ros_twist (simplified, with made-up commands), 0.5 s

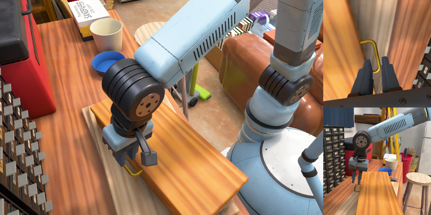R 204 637 162, 8 14 -99, -4 99 13, 20. Camera -71 746 671, 51 -40 -76, -61 -80 1

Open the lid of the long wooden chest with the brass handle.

twist: {linear: {x: 0.007, y: 0.012, z: -0.079}, angular: {x: 0.00, y: 0.00, z: 0.00}}
gripper: {position: 0.020}
